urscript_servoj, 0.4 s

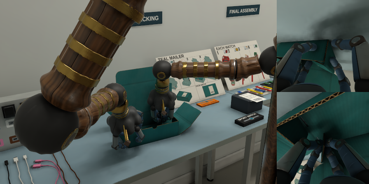R joints 36 28 -85 86 8 -85 35, 650 -88 44, 29 -18 -94, 93 27 24, 1, tips 0 -9 177, 11 3 178, 0 11 178, -10 -1 176. L joints 80 38 -123 103 32 -49 -23, 574 123 50, 38 -37 -85, -28 83 -49, 86, tips 0 46 177, 31 -7 183, 4 -59 177, -41 4 177. Torso joints 573. Base. Camera -293 558 590, 82 -46 -34, -50 -87 -4
servoj([0.6240, 0.4851, -1.4865, 1.4985, 0.1351, -1.4847, 0.6083]) # right
rq_move(254) # right
set_thumb([0.000, -0.009, 0.177]) # right
set_index([0.011, 0.003, 0.178]) # right
set_middle([0.000, 0.011, 0.178]) # right
set_ring([-0.010, -0.001, 0.176]) # right
servoj([1.3962, 0.6711, -2.1438, 1.8012, 0.5546, -0.8568, -0.4098]) # left
rq_move(143) # left
set_thumb([0.000, 0.046, 0.177]) # left
set_index([0.031, -0.007, 0.183]) # left
set_middle([0.004, -0.059, 0.177]) # left
set_ring([-0.041, 0.004, 0.177]) # left
set_torso([0.573])
set_base([0.000, 0.000, 0.0000])

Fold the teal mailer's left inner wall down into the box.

servoj([0.6150, 0.4852, -1.4817, 1.4778, 0.1471, -1.4741, 0.6054]) # right
rq_move(255) # right
set_thumb([0.000, 0.011, 0.163]) # right
set_index([-0.023, 0.000, 0.153]) # right
set_middle([0.001, -0.022, 0.154]) # right
set_ring([0.017, 0.000, 0.156]) # right
servoj([1.3652, 0.6746, -2.1414, 1.8040, 0.4957, -0.8804, -0.4211]) # left
rq_move(145) # left
set_thumb([0.000, 0.047, 0.177]) # left
set_index([0.026, -0.009, 0.182]) # left
set_middle([0.004, -0.057, 0.176]) # left
set_ring([-0.038, -0.002, 0.176]) # left
